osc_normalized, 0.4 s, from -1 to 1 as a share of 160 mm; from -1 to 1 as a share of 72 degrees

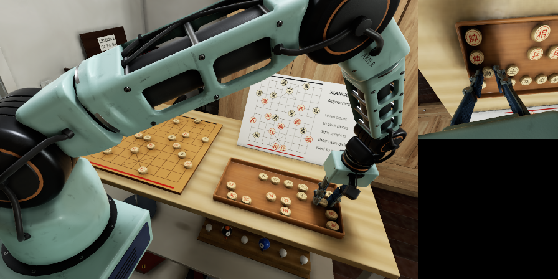R 449 -460 803, 24 5 -97, -19 98 0, 29. Base. Camera -115 -260 1306, 80 23 -55, 32 -95 6

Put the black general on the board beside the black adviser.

[0.021, 0.042, 0.158, 0.000, 0.000, 0.000, 1.00, 0.000, 0.000, 0.000]
